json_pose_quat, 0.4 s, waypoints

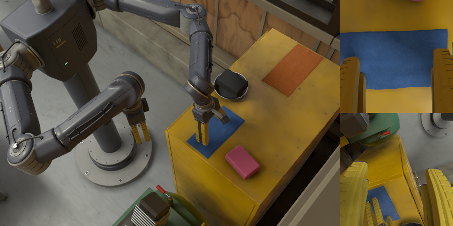R 572 -153 173, -1 0 -100, -83 56 0, 83. L 755 42 32, 30 -4 -95, -9 -100 1, 99. Camera 1048 -496 1237, -34 37 -87, 81 59 -7
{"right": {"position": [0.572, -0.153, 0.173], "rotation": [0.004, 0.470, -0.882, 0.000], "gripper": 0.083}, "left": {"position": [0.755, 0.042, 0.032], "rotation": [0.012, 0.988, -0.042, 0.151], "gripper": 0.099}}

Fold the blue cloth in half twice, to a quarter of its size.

{"right": {"position": [0.648, -0.164, 0.136], "rotation": [-0.001, 0.097, -0.995, -0.001], "gripper": 0.075}, "left": {"position": [0.762, 0.080, 0.057], "rotation": [0.026, 0.969, 0.227, 0.090], "gripper": 0.084}}
